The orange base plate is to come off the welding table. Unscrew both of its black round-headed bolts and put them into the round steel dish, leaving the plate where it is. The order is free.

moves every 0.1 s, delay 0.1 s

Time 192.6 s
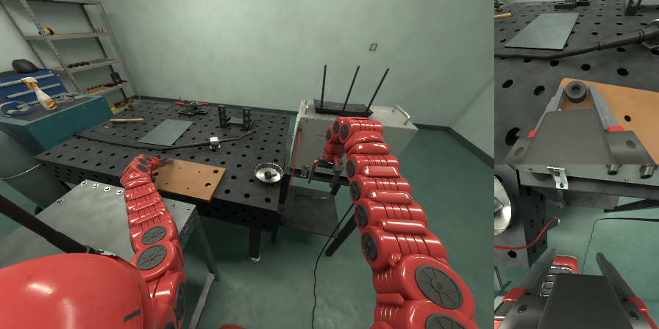C541 R579634373500600500597500475080e574566324 L385651433496557582600500504048e415607334

hold
R501499498
hold
L501499499500497500482
L500499498500491500500
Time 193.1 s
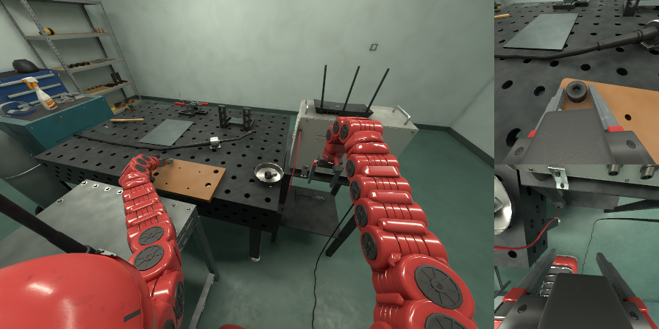C541 R579634373500600500597500475080e574566324 L385650433497557582600500504048e414607334

L500499499500482500500
L499498499500473500500
L498498498500468500500e557468521
L497499497500469500500e549458525
L500499497500475500500e538470519
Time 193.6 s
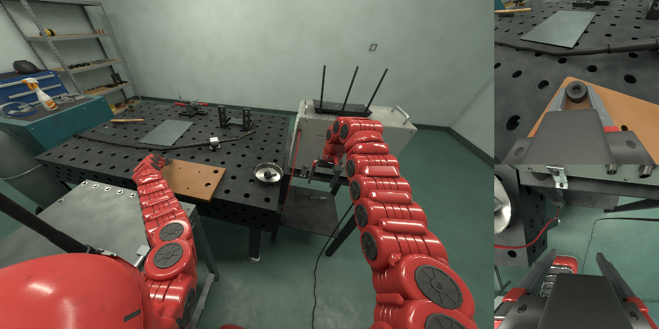C541 R579634374500600500597500475080e574566325 L384651434477557579596500528039e426604339

L501498497500480500500
L501498498500481501500
L501499497500480500500
L501499498501485501510
R501499496 L500498499502498501509e501501504
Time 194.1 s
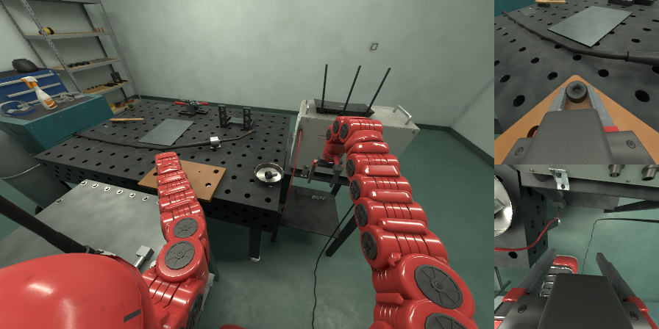C541 R579634373500600500597500475080e575566323 L385650432453558567582500557039e441602342

R501499497 L501499499501511500500e490483497
L500499498501520500500e482488491
R500499499 L501499498501524500500e474503484
L499498499501528500500e459524479
R500498498 L502497500501533500500e445530479
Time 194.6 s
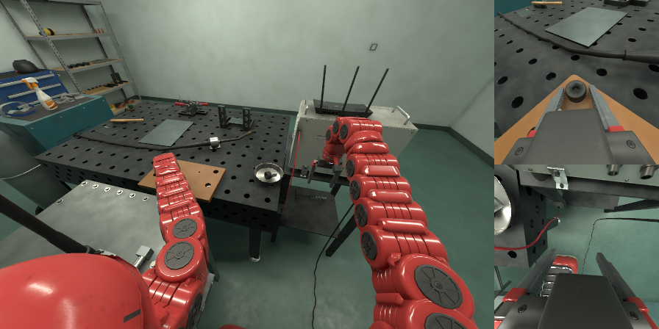C541 R579634373500600500597500475080e574566324 L384651433460557572587500549048e437601341

L504497501501535500500e439523481
L506499499501533500500
R500499498 L505497499501522500482
L503497498501506500500
L503497498501489499500
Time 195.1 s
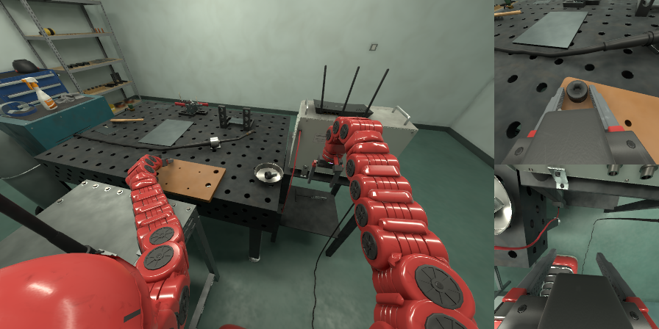C541 R579634373500600500597500475080e575566324 L385651433490557582599501511044e418609335

R501499498 L500497499501475500500e547493511
R501499497 L498496498501469500500e556478518
L497497496501469500500e552465523
L500497496500473500500e544469523
L501497496499477500500e532492515
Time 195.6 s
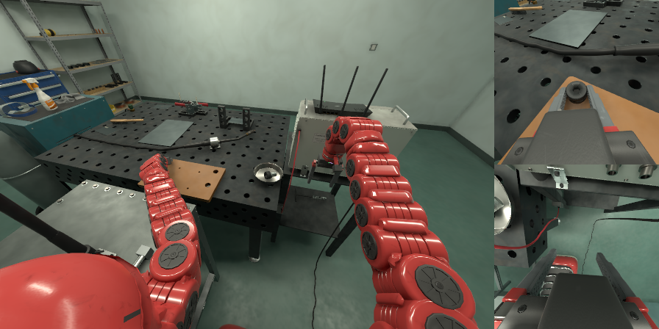C541 R579634374500600500597500475080e573566324 L384651434469556576593500538039e431604340

L502497496499478500500e525516511
L501497496500481500510e516521511
R501498496 L501497497501492500509
L501497498501506500500e494491500
L502497498500517500500e486482495
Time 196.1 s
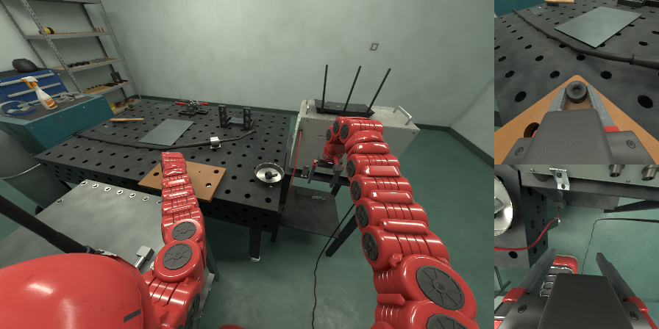C541 R579634373500600500597500475080e575566323 L385651433449557564578500562047e442605343

L500499498500523500500e476493488
R499499498 L499498498500526500500e466512481
L500498499501531501500e453526479
R501498497 L503498500501535500500e441524481
L506497501501534500500
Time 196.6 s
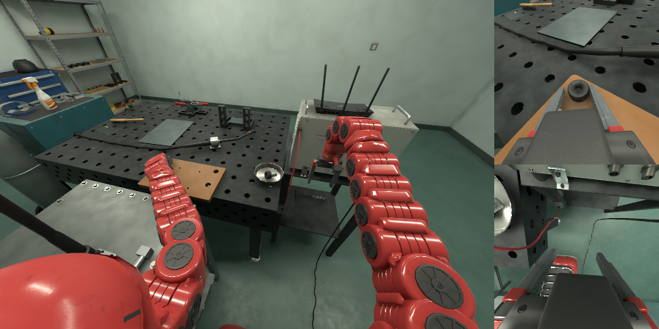C541 R579634373500600500597500475080e574565324 L384651433469558576592500538048e432604338

R500499498 L505497500501527500482
L504497499501512500500
L503496498501496499500
R501499498 L501496498501480500500e538498507
R501499498 L499496497501470500500e554487517
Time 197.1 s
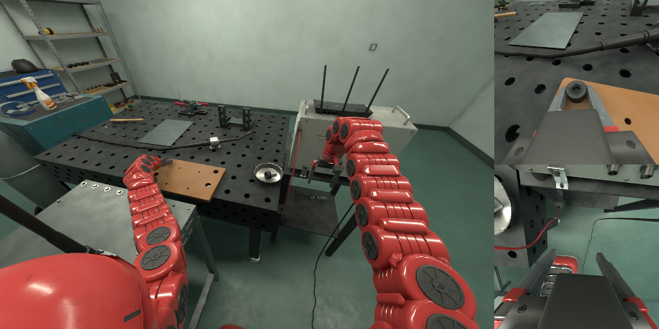C541 R579634373500600500597500475080e575566324 L385651433491557582599500511039e418609334

L497496496501468500500e554472522
L498497496501471500500e546468523
L501496496500475500500e537484516
L501496497500478500500e527509511
L502497496500479500510e520521511
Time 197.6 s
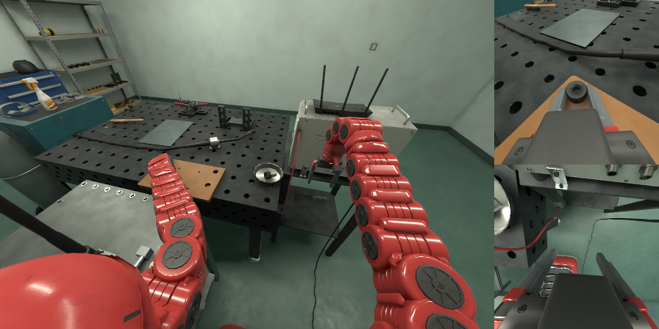C541 R579634373500600500597500475080e574566324 L384651433462556573589500546039e436600342

R500497496 L501496497500489500509e508514507
R501498496 L501496498501502500500e498494503
L502497498501515500500e487483494
L502499498501522500500e479491488
R499499498 L500498498500525500500e469509483
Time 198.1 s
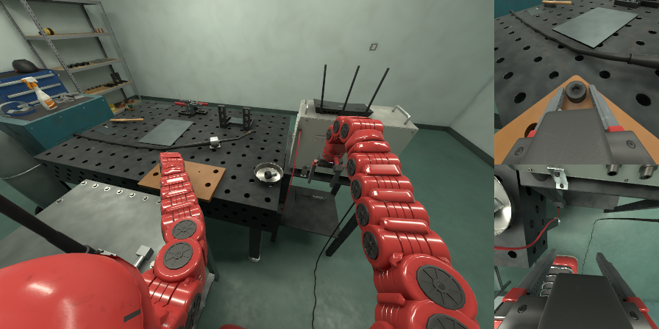C541 R579633373500600500597500475080e574565324 L385650433453557567582500557048e440602343

R499499498 L499498500500530501500e454527479
L502497501501534500500
L506497501501535500500
L506499499501531499500
R500499498 L505496498502522499500
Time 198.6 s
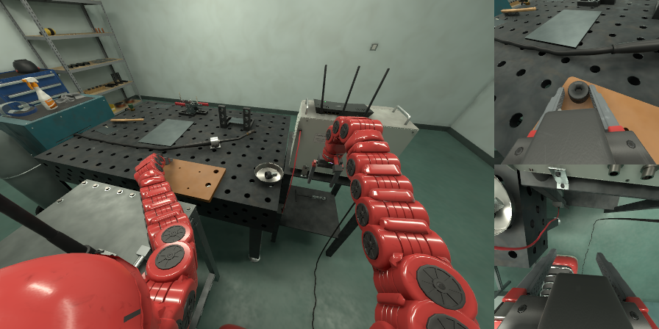C541 R579634373500600500597500475080e574565324 L384651433481558580597501523048e423609336

hold
R500500498 L502496498501506500500
R501499498
L502498499
hold
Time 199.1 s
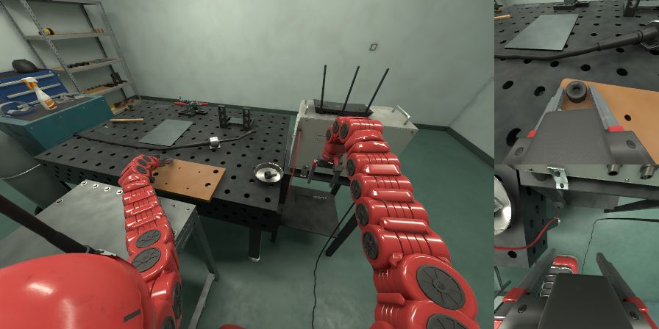C541 R579634373500600500597500475080e574565324 L385650433497556582600500504048e413610333

R500499498 L502499499500498500482
L501499499500491500500e519501504
L500499499500483500500
L499497499500474500500
L498497499500468500500e560474521
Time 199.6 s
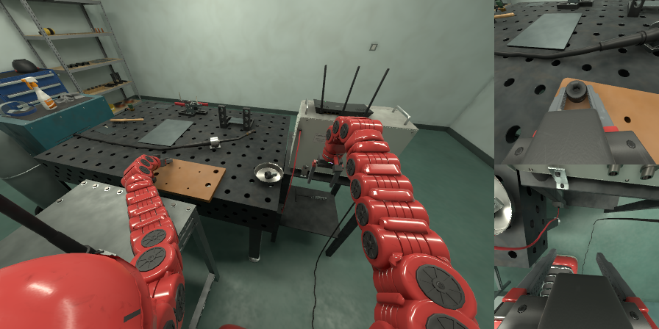C541 R579634373500600500597500475080e575565324 L385650433491557582599500511039e417610334

R501499497 L497497498500468500500e556459526
L500498497500472500500e547462525
L501497497500476500500
L501497497500478500500
L501497497500480500510
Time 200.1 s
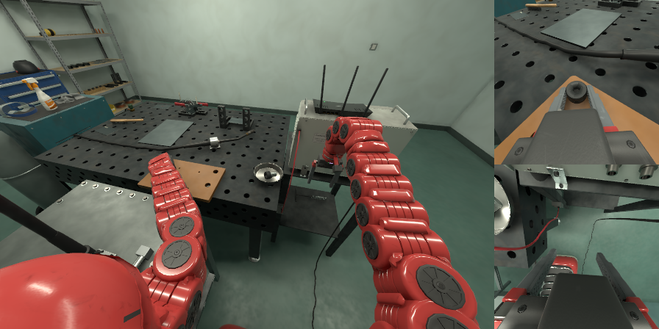C541 R579634373500600500597500475080e574565324 L384651433460557572587500549039e436599342

L501497497501490500509
R501498497 L500497498501503500500e496495501
L500498497500516500500e487483495
R499499499 L500499498500524500500
L499498498501528500500e465504483
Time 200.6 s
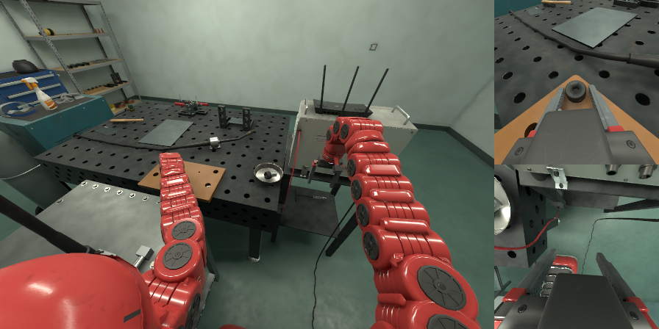C541 R579634373500600500597500475080e574565324 L385650433454557568582500557048e439603343

L500497499501532500500e451520480
L502496500501535500500e441521481
R500499498 L505496501501533500500e441518485
L505498499501527500482e451509490
L504498498501512500500
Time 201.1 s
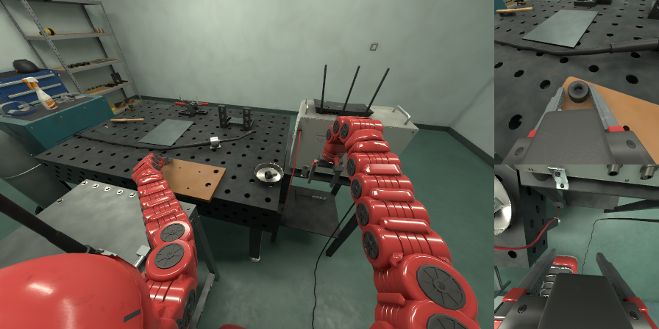C541 R579634373500600500597500475080e574565324 L384650433484557580598500520048e423606336

L503497498501496499500
L501496498501479500500e538502507
R500499497 L499496497501469500500e555489515
L497496497501467500500e555474522
L499497496501471500500e547467523
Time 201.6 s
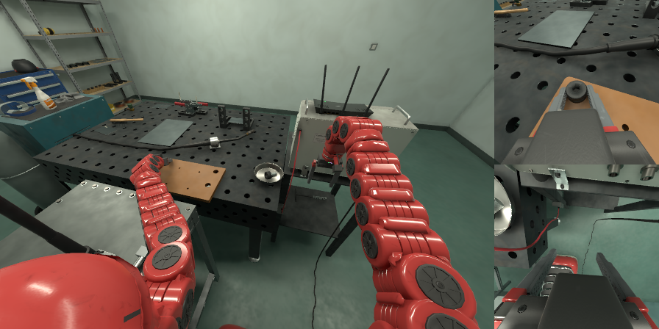C541 R579634374500600500597500475080e574565324 L385651433479557579597500526039e425608336

R500500499 L501496497500475500500e536484516
Re499502502 L502496496500478500500e528509511
L502496496500479500510e519522510
L501496497501490500509e506519505
R502499496 L501497497501503500500e495508497
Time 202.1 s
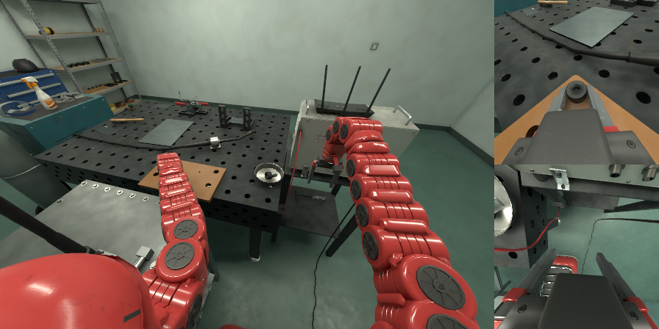C541 R579634373500600500597500475080e575566323 L385651432452557566581500558039e441603342

L501498498501517500500
L500500498500526500500e469508482
R499499499 L499498500501531500500
L501497500501535500500
R500498498 L504497501501536500500
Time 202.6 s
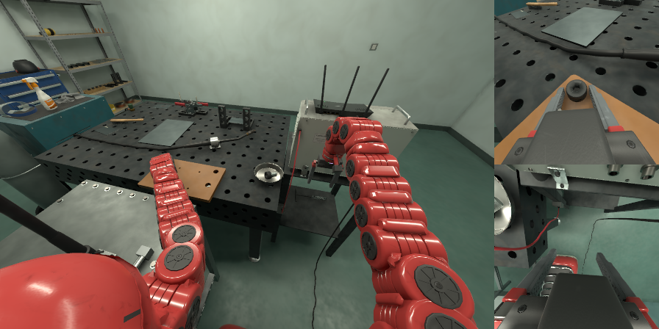C541 R579634373500600500597500475080e574566324 L384651433464557574590500544048e433608338

L506499499501533499500
R501499498 L505495499502523499482
R501500498 L502495498501507499500
L501497498501490500500
L501497499500476500500e545497510
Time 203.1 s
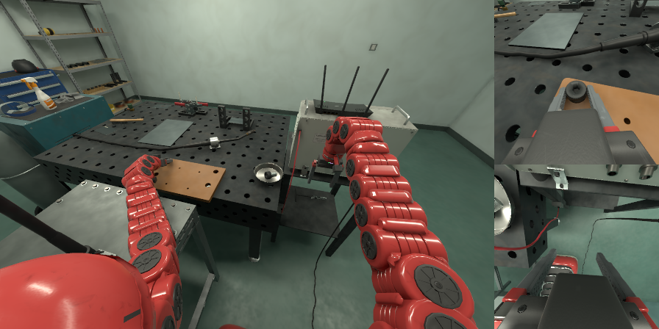C541 R579634373500600500597500475080e575566324 L385651433492557582600500509039e415612333

L499497498500468500500
R500498497 L497497497501466500500e562471527
L499497496500468500500e556467525
R499500500 L502497496500473500500e541485519
L502497495500476500510
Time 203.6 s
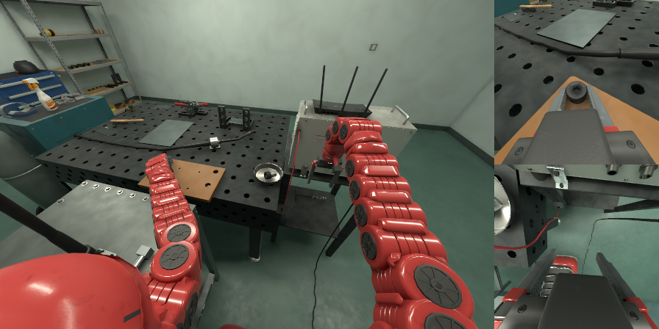C541 R579634374500600500597500475080e573566324 L384651434462557573589500546039e434606340

R500497496 L502497496500487500509
L502497497500501500500
R501499497 L500497497500513500500e488494493
R501500498 L500498498500522500500
L499497499500526500500
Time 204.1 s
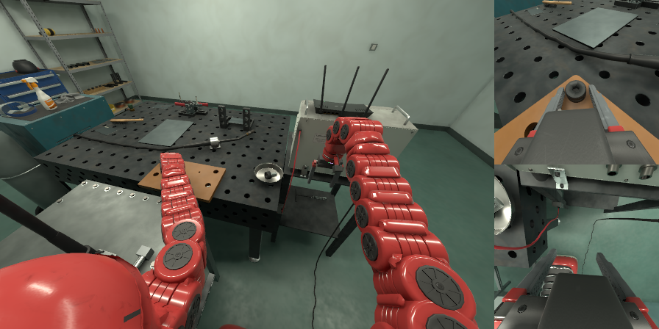C541 R579634373500600500597500475080e574566324 L385650433453557567582500558048e440604343

L501497501501531500500
L504499500501535500500
R500499498 L505499499501534500500
R500499498 L504496499502531499500
L504495499502522499500
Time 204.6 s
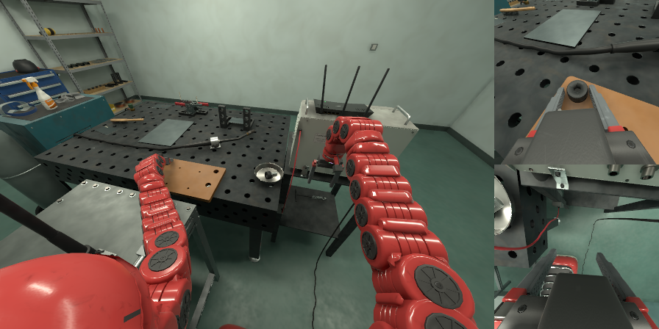C541 R579634373500600500597500475080e574566324 L385651433481558580597500523048e422613334

R500499498
L502497498
L501498498500502500500
R501499498
hold
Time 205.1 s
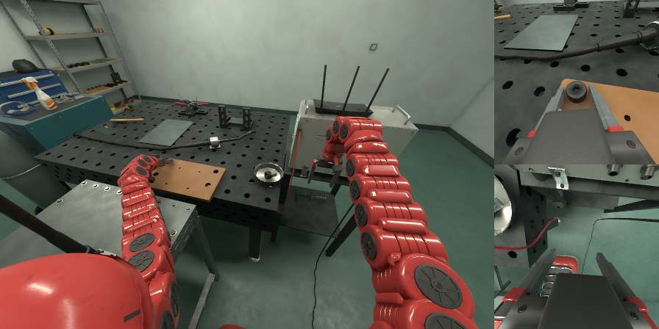C541 R579634373500600500597500475080e574566324 L385650433497556583600500504048e412611333

L501499498500498500482
L500499498500492500500
L500499498500483500500
L500500499499473500500e549501511
L499499499500467500500
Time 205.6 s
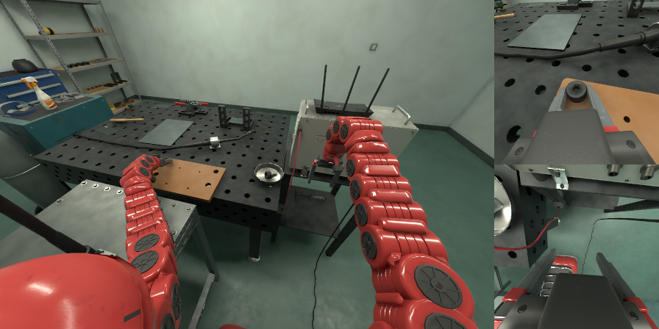C541 R579634373500600500597500475080e575566324 L385650433492557582599500510039e415613332

L498499499500465500500e564475525
L499499498500467500500e559467527
L500499497500472500500e545475523
L501499497499476500510
R498498498 L501498497500487500509
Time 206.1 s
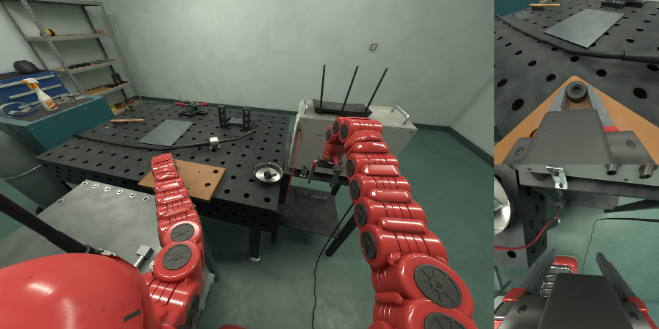C541 R579634374500600500597500475080e573566324 L384650434457556570585500553039e437605342

L501499497500501500500
R501498496 L499497497500515500500e483502489
L500497498500525500500e468510481
R500500498 L500497500500532500500e451520476
L501498501501536500500
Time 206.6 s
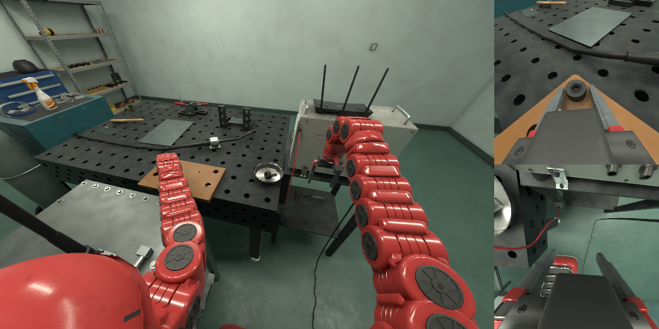C541 R579634373500600500597500475080e574566324 L384650433457557570585501552048e437607340

R500499498 L503496501502537500500
L505498499501534499500
R500499498 L504495499502524499482
L503495498501509499500
R500499498 L502496499501492500500
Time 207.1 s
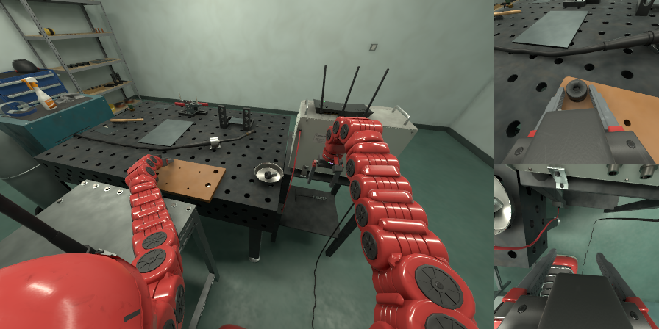C541 R579634373500600500597500475080e575566324 L385651433490558581599500511048e416612334

R501499498 L501498498500477500500
R501498497 L499497498500468500500
L498497497501466500500e562477524
R499500499 L498497496500467500500e558468525
R499501501 L501497496500471500500e546478522
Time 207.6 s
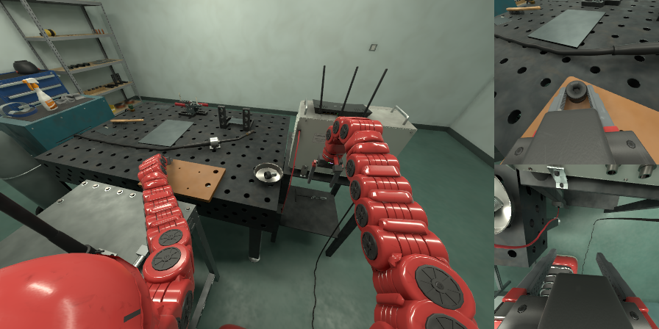C541 R579634374500600500597500475080e573566325 L384651435470557576593500537040e428610339

L501497496500475500510e531493518
L501497496500487500509e514502509
R500497496 L501498497500501500500e499502500
L501497497500515500500e483507488
L501498499500526500500e464517480
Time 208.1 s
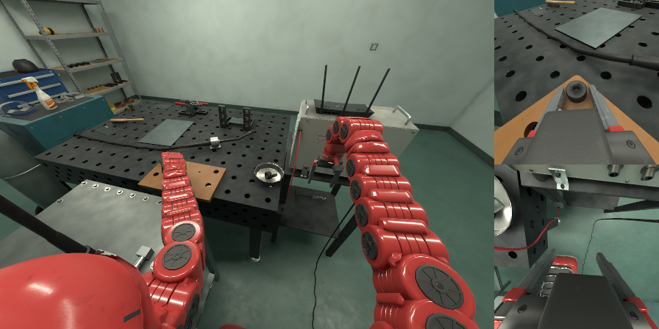C541 R579634373500600500597500475080e574566324 L385650433450557565579500561048e441606343

L501498500500533500500
R499499498 L502496502501538500500
L504498500501538500500
R501499497 L504495500502534499500
L504495499502522499482
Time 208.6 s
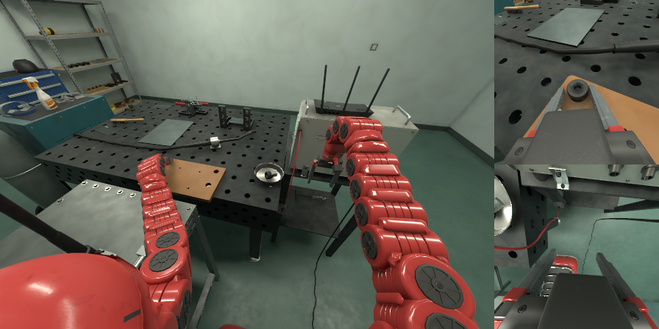C541 R579634373500600500597500475080e574565324 L385651433479558579597501526048e423613335

L502495499502505500500
R500499498 L501496499501488500500
R501499498 L500498498500474500500
R501499498 L499497498500467500500
L498497498500464500500e564473527
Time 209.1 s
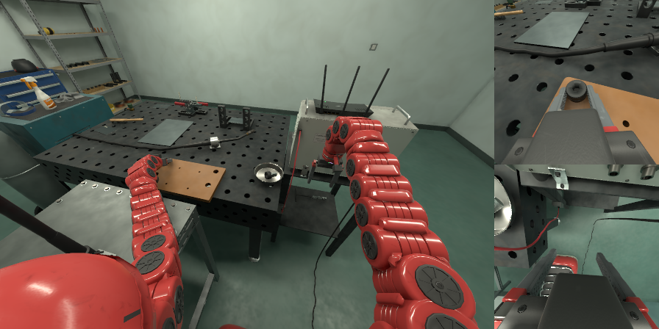C541 R579634373500600500597500475080e575565323 L385650432484557580598500520039e420615332

L498497497500465500500e561462530
L501497497500470500500
L502496496500479500510
R498498498 L502496496500494500509e508506502
L501496496500509500500
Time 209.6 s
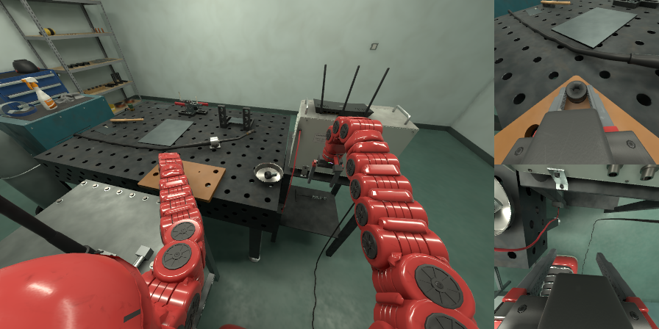C541 R579634373500600500597500475080e574565323 L384650432450557566580500560039e440605342

R501498495 L501496498500523500500
L501498500500532500500
R499500499 L501499501500538500500
L504499501501540500500
L504496500502536499500
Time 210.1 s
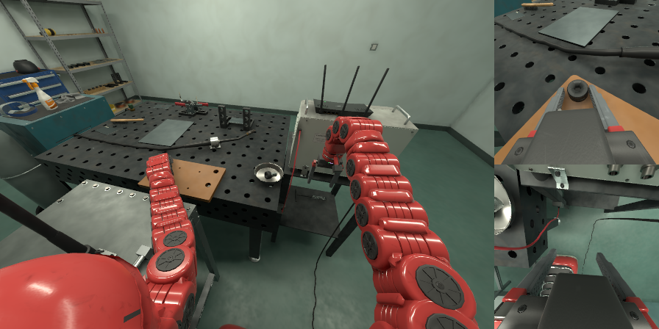C541 R579634373500600500597500475080e574565324 L384651433468558575592501539048e428613336

L504494499502529499500
L503494498502518499500
R501499498
L501496498
hold
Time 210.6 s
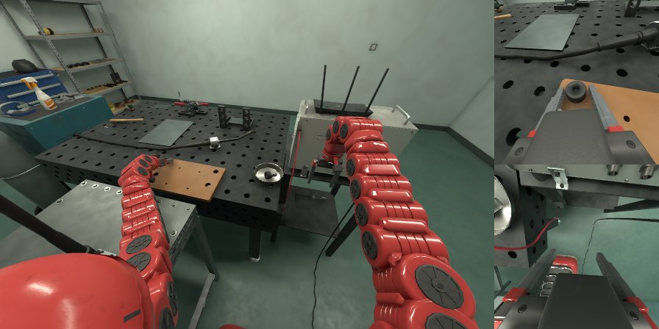C541 R579634373500600500597500475080e574565324 L385650433496557582600500504048e412612332

hold
L500499499500494500482
R500499498 L500500498500486500500
L500501499499475500500
L500498500500468501500
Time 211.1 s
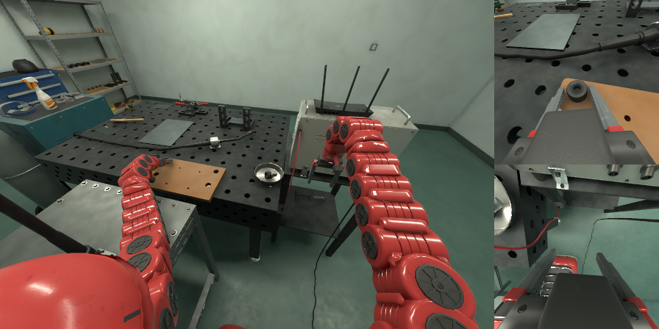C541 R579634373500600500597500475080e575565324 L385650433494557582600499508041e414613332

R501499497 L498497500500463501500
L497498499501462501500e568468532
L498498498500466501500e558464531
L501498497500474500510
L502498496500489500509e517495508
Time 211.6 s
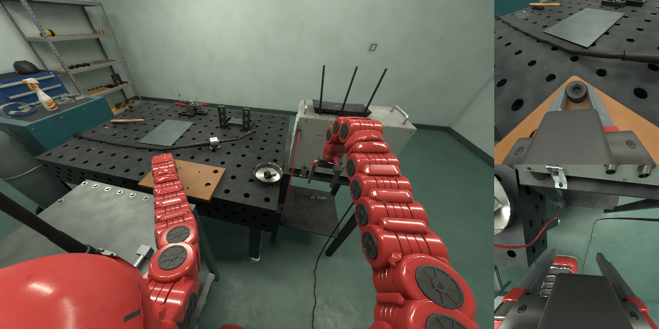C541 R579634374500600500597500475080e573566324 L383650434456557570585500553039e436608342

L501498496500504500500e498502498
R501497495 L500497498500519500500e476510485
L500496499500529500500
L502497501500536500500
L503500501500540500500
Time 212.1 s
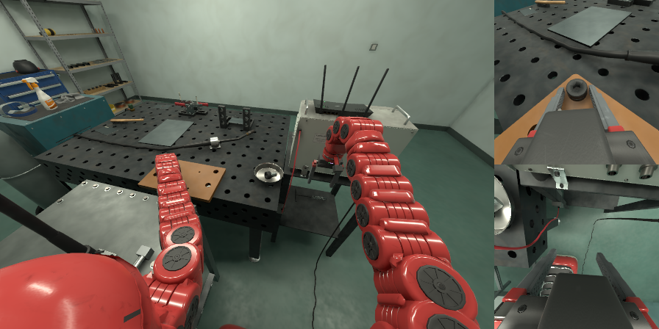C541 R579634373500600500597500475080e574566324 L384650433458557571586500551048e435610340

L505497501501538500500
L504495499502532500482
L503495499502517500500
L502495498502500500500
R500499498 L501496499501483499500
